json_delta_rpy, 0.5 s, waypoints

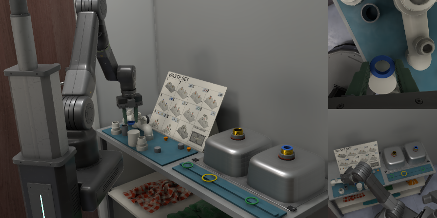R 531 -40 107, 0 0 -100, 55 -83 0, 38. Base. Camera -1184 -648 781, 91 24 -33, 24 -97 -5

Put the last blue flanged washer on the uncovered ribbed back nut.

{"arm": {"position": {"x": -42.8, "y": -151.1, "z": 61.6}, "rotation": {"roll": -0.1, "pitch": 0.2, "yaw": 0.0}, "grip": 0.28}}
